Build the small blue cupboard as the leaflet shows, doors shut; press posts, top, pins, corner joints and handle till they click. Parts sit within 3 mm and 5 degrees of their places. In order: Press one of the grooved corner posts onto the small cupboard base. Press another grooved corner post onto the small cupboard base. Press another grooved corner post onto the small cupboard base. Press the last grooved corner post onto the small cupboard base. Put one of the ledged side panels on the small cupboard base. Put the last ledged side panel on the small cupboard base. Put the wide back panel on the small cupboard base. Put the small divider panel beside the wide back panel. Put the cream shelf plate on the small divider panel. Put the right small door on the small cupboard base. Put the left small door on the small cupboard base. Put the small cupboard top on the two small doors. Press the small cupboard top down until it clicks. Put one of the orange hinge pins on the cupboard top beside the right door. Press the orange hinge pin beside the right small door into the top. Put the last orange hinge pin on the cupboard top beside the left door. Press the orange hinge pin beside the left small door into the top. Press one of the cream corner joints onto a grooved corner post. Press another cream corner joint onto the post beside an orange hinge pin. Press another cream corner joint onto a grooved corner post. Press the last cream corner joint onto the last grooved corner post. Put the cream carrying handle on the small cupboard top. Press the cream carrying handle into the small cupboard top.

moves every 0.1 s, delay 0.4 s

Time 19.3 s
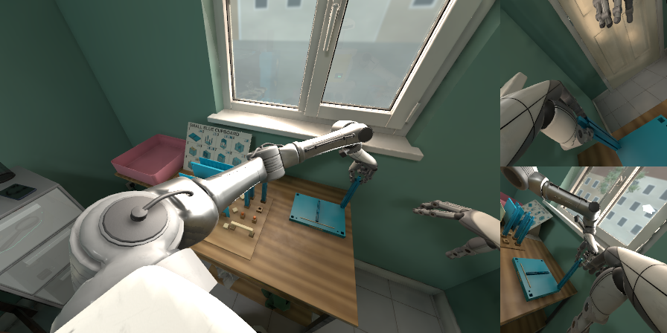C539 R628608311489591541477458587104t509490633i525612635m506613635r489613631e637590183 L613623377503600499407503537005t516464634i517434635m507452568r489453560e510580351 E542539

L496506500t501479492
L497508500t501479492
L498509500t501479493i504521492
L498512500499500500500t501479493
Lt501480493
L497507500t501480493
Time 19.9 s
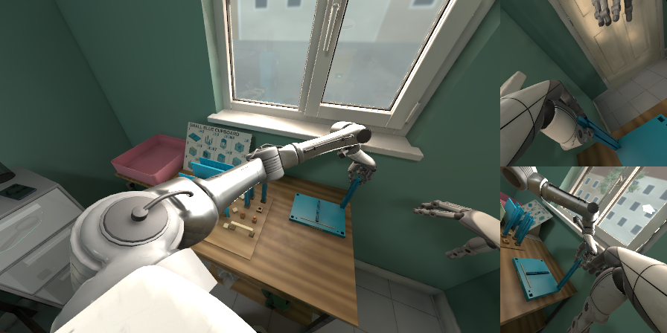C539 R628608311489591541477458587104t509490633i525612635m506613635r489613631e637590183 L612624377504600499407504537005t516464634i517434635m507452568r489453560e510581351 E542539

L497504500t502479493
L497501500t502479493
L497499500t502479493
Lt502479493
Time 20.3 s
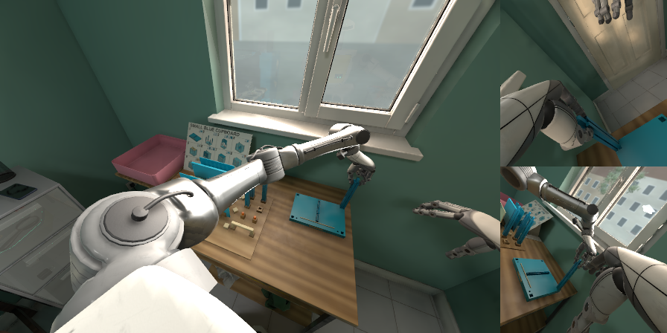C539 R629608311489590541477457587104t509490633i525612635m506613635r489613631e637590184 L613625378505600498407505537005t516464634i518434635m507452568r489453560e511581351 E542539

Lt502479493
Lt502479492
Lt502479492
Lt501489497i501511497
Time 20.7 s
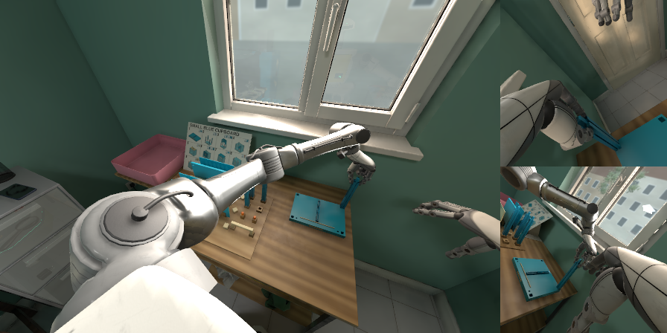C539 R629608311489591541477458588104t509490633i525612635m506613635r489613631e637590183 L612625377504600498407505537005t516464634i518434635m507452568r489453560e510581351 E542539

L498499499t500501500i500501500
Li500500499
Lt500501500i500500499
Li501500500
Lt500501500i500499500
Lt499505500i500496500m500500501
Lt498508500i499493500m500501506r500502505
Lt499506500m500502508
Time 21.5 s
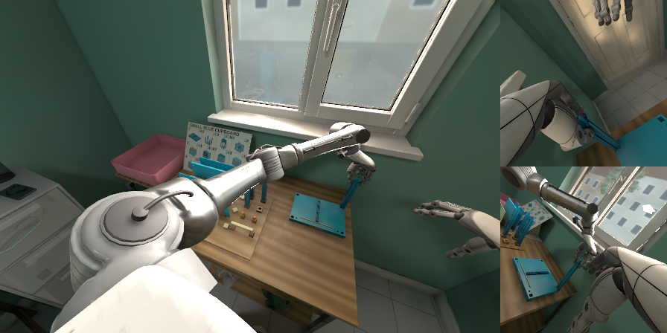C539 R629608311489591541477458588104t509490633i525612635m506613635r489613631e637590183 L612625377504600498407504537008t516466634i517431635m507452568r489453560e510581351 E542539

Li499498500m499501508r500501506
L498493500m499500506r500501506
L498484500m500500502r500501505
L492473500m500500502r500501503
L484466499m500500502
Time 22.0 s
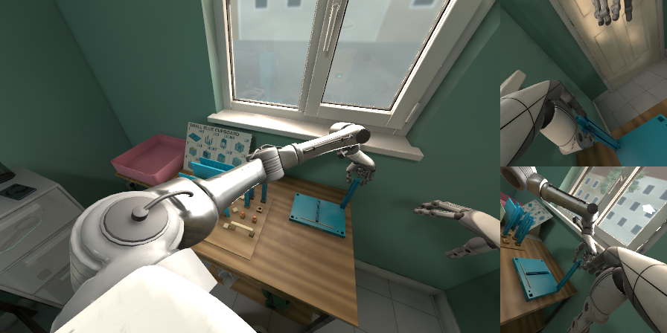C539 R628608311489591541477458588104t509490633i525612635m506613635r489613631e637590183 L612625377504600498407504537017t515473634i517425635m507453573r489455564e510581351 E542539

L467471500
L452482501r500500501
L442492502
L440495503
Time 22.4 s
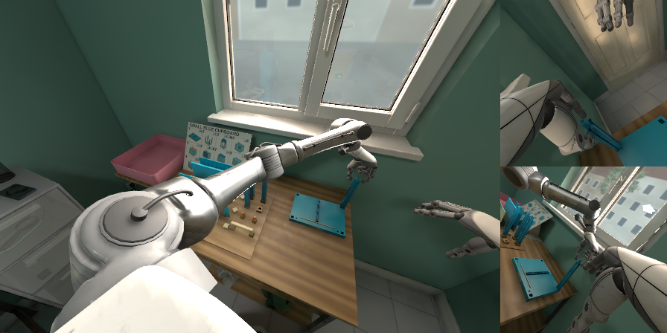C539 R628608311489591541477458587104t509490633i525612635m506613635r489613631e637590183 L611619377504600498407504537018t515473634i516425635m507454578r489456570e509579352 E542539

L440496502e447507513
L441496501
L441496501
L441496502
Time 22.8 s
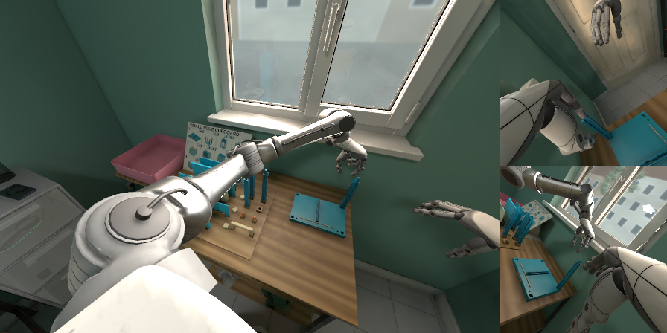C539 R628608311489590541477457587104t509490633i525612635m506613635r489613631e637590183 L595611378505600499407505537018t515473634i516425635m507454580r489456571e491582359 E542539

R499499499 L441497502
L441497502
L440497502
L440498501
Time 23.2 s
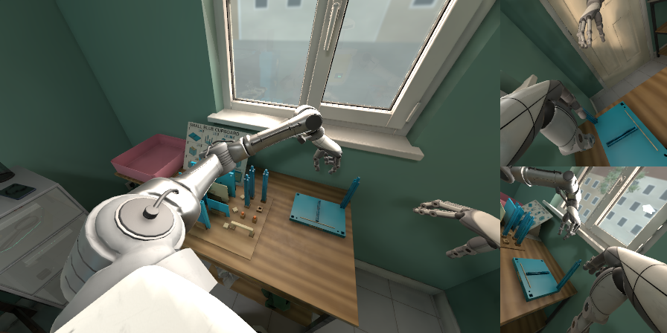C539 R629608311489591541477457587104t509490633i525612635m506613635r489613631e637590183 L572608378505600499407505537018t515473634i516425635m507454580r489456571e468585363 E542539

L441499501
L441499501
L441500502
L441501502500501502500
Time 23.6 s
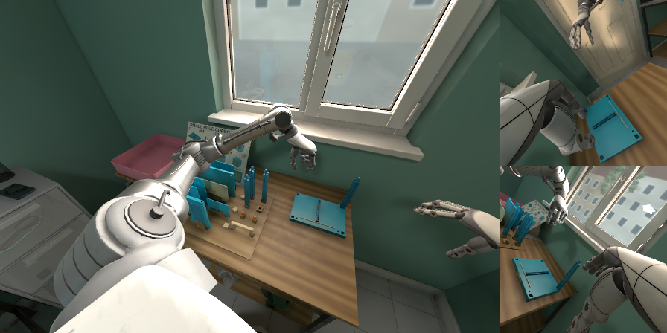C539 R629608311489591541477458587104t509490633i525612635m506613635r489613631e637590183 L548607379505600499407505537018t515473634i516425635m507454580r489456571e446585362 E542539

L442503501
L444504501
L452506501
L464506500
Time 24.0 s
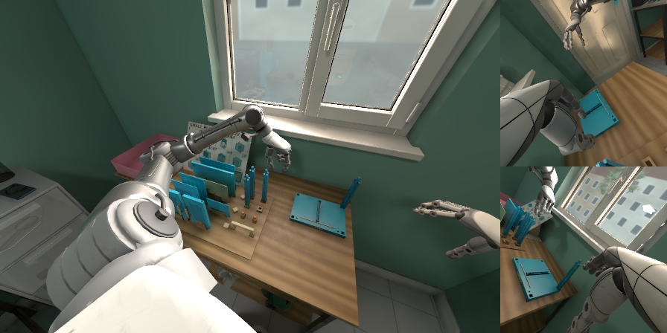C539 R629608311489591541477458587104t509490633i525612635m506613635r489613631e637590183 L525607380505600499407505537018t515473634i516425635m507454580r489456572e424582357 E542539

L477506500
L487505500
L493503499
hold
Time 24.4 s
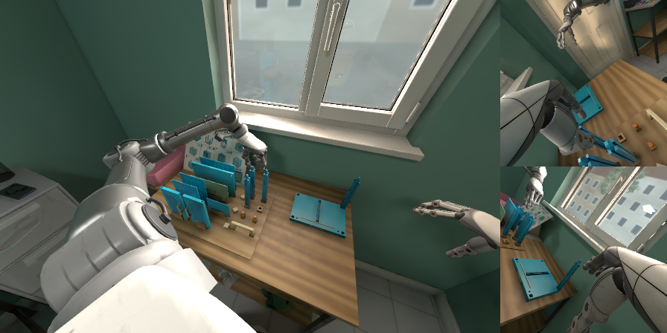C539 R629608311489591541477458587104t509490633i525612635m506613635r489613631e638590183 L503609381504600500407504537018t515473634i516425635m507454580r489456572e406576348 E542539

hold
L500499499
hold
L500504499
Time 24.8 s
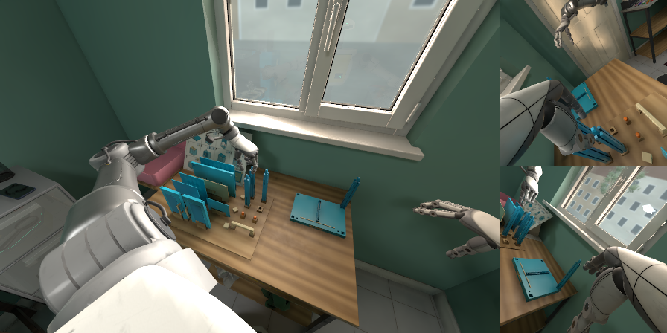C539 R629608311489591541477458588104t509490633i525612635m506613635r489613631e638590183 L496611381503600499407504538018t515473634i516425635m507454580r489456572e402575345 E542539

L500510498
L500517498
L500523498
L500524499
L500519498
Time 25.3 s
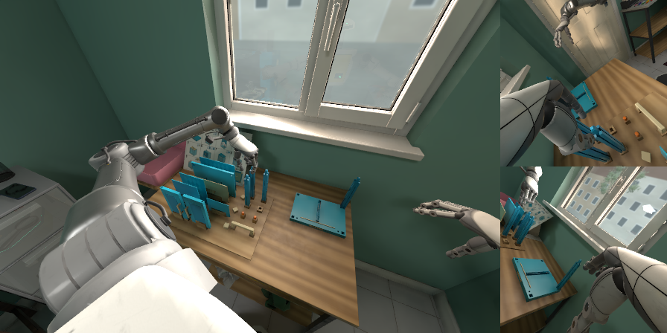C539 R629608311489591541477458588104t509490633i525612635m506613635r489613631e638590183 L496612381503600499407503538018t515473634i516425635m507454580r489456572e402576345 E542539

L500511498500499500500t501496500i500504500
L500505498t501493500i500507500
Lt501490500i500510500
L500499499t500498500i500503500
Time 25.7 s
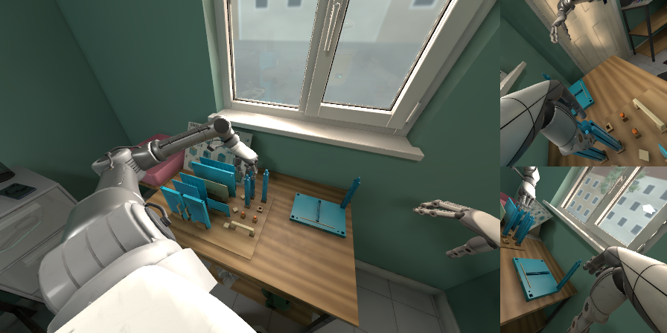C539 R629608311489591541477458588104t509490633i525612635m506613635r489613631e638590183 L496620381503600499407503538018t515473634i516425635m507454580r489456572e402580344 E542539

Lt500493498i501508498m500499498r500500498
Lt501487495i502513495m500500496r500500497
L500498499t501484495i502515495r500500497
L500496499t501485495m500500497r500500497
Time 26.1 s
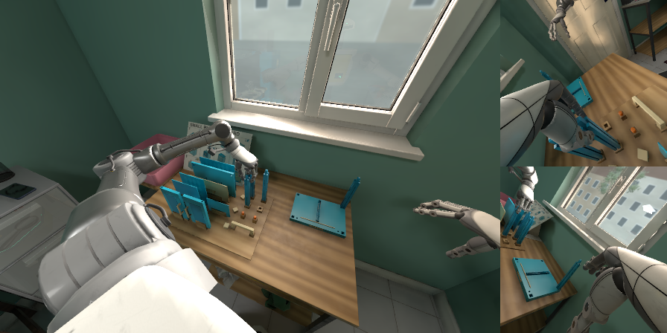C539 R629608311489591541477458588104t509490633i525612635m506613635r489613631e638590183 L496624381503600498407503537008t516467634i516431636m507454580r489456572e402582343 E542539

L500493498t501485495i502514495m500500497r500500497
L500491498t501485495m500500497r500500497
L499489499t501485496m500500497r500500497
L499488499t501485496m500500497r500499497
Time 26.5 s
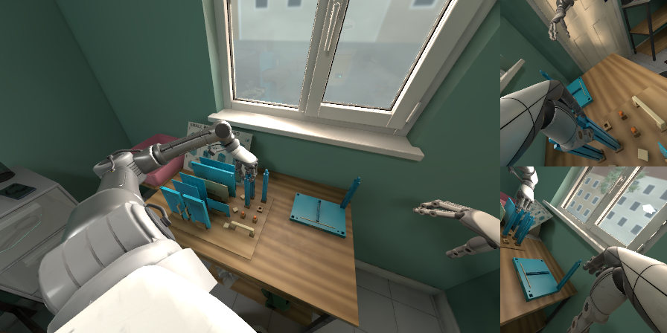C539 R629608311489591541477458588104t509490633i525612635m506613635r489613631e638590183 L496624381503600498407503537005t516465633i517434635m507453577r489456569e402582343 E542539

L500491499t501485495m500500497r500499497
Lt501485495m500500497r500499497
Lt501485495m500499497
Lt501485495r500499499
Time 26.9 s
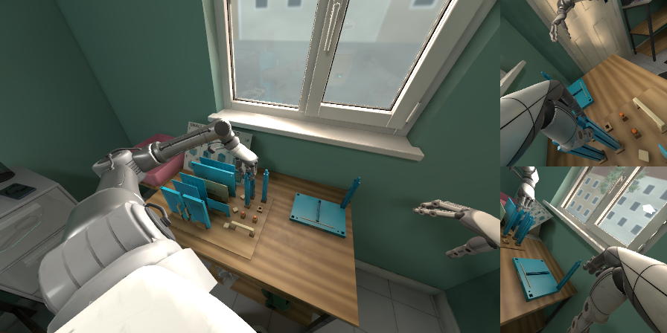C539 R629608311489591541477458588104t509490633i525612635m506613635r489613631e638590183 L496621381503600499407503537005t516465633i517434635m507453573r489456565e402580344 E542539

Lt501485495r499498499
Lt501485495m500499499
Lt501485495
L501499498t501485495
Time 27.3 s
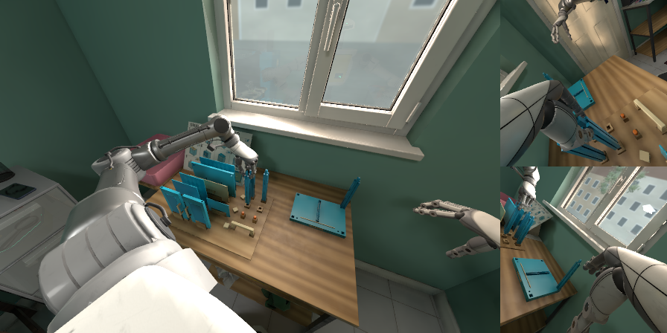C539 R629608311489591541477458588104t509490633i525612635m506613635r489613631e638590183 L496619381503600498407503537005t516464634i517434635m507452568r489455561e402579344 E542539

Lt501485495
Lt501485495
Lt501485495
Lt501485495
L500496498t501485495
L502488498t501485495
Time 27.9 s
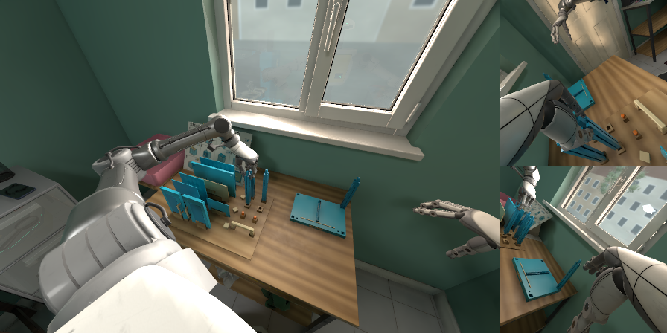C539 R629608311489591541477458588104t509490633i525612635m506613635r489613631e638590183 L497619380503600498407503537006t516464634i517434635m507451567r488453560e402580344 E542539

L508480496t501485495
L522473490t501485495
L537472484t501485495
L548478481t501485495
L553487480t501485495
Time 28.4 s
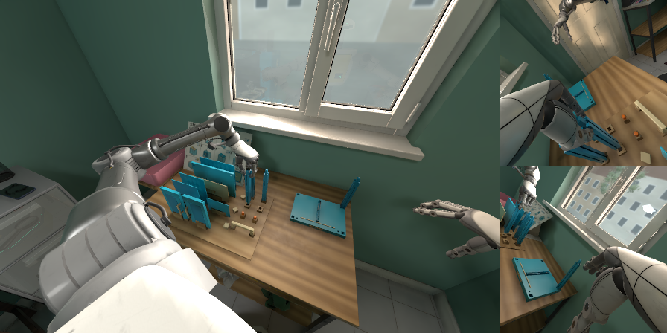C539 R629608311489591541477458588104t509490633i525612635m506613635r489613631e638590183 L497616380503600499407503537006t516464634i517434635m507451567r488453560e402579344 E542539

L555495478t501485495
L556499477t501485495
L556501477t501485495
L556503478t501485495
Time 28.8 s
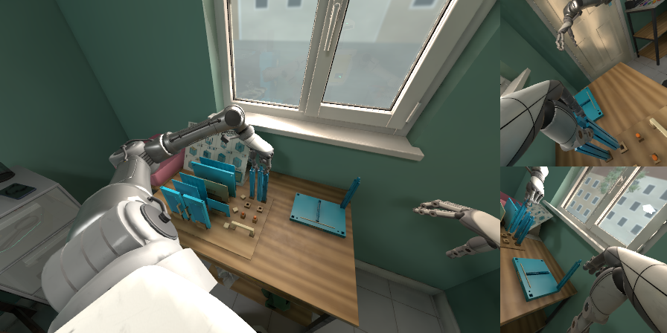C539 R629608311489591541477458588104t509490633i525612635m506613635r489613631e638590183 L513607375502600498407503537006t516464634i517434635m507451567r488453560e411577351 E542539

L555505478t501485495
L555506478t501485495
L555507478t501485495
L555508478t501485495
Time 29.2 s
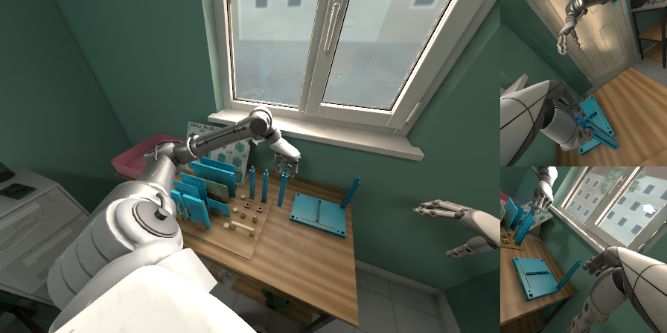C539 R629608311489591541477458588104t509490633i525612635m506613635r489613631e638590183 L536607366502600498407503537006t516464634i517434635m507451567r488453560e429583358 E542539

L555508479t501485495
L555508479t501485495
L555509478t501485495
L553510479t501485495
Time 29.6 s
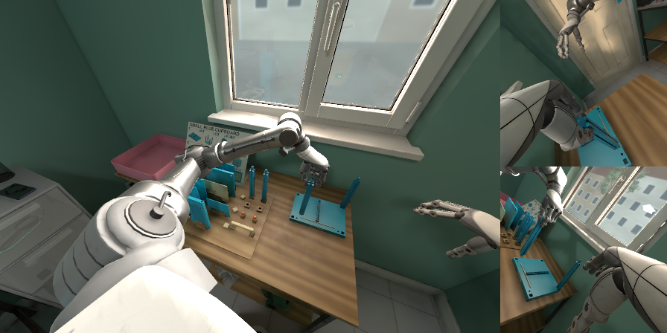C539 R629608311489591541477458588104t509490633i525612635m506613635r489613631e637590183 L558610358502600498407503537006t516464634i517434635m507451567r488453560e450588361 E542539

L549510481t501485495
L541509483t501485495
L529508487t501485495
L519506492t501485495
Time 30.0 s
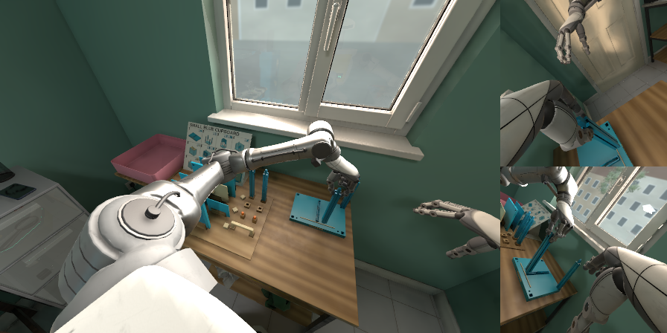C539 R629608311489591541477458588104t509490633i525612635m506613635r489613631e637590183 L581613350502600498407503537006t516464634i517434635m507451567r488453560e472591360 E542539

L510505496t501485495
L505503498t501485495
L502502499500501499500t501485495
L501502499t501485495
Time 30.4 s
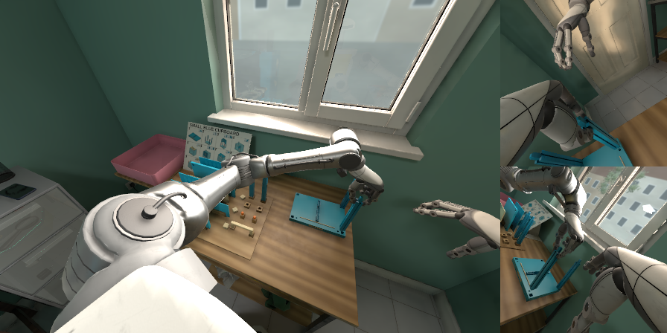C539 R629608311489591541477458588104t509490633i525612635m506613635r489613631e637590183 L596617344502600498407502537006t516464634i517434635m507451567r488453560e488592356 E542539

L500501499500500499500t501485495
Lt501485495
Lt500485495
Lt500485495
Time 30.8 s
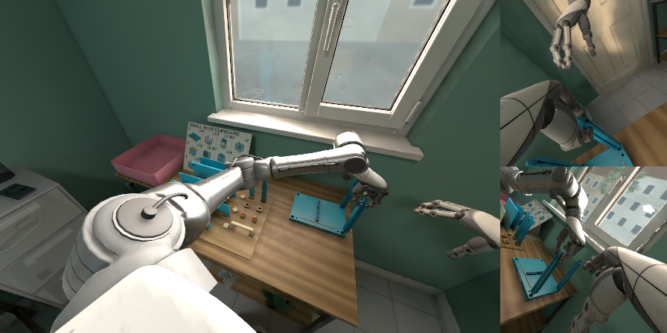C539 R629608311489591541477458588104t509490633i525612635m506613635r489613631e637590183 L599618343503600498407503538006t516464634i517434635m507451567r488453560e491593355 E542539

Lt500485495
Lt500485495
L498499501t500485495
L497499501t500485495
Lt500485495
Lt500485495
Lt500485495
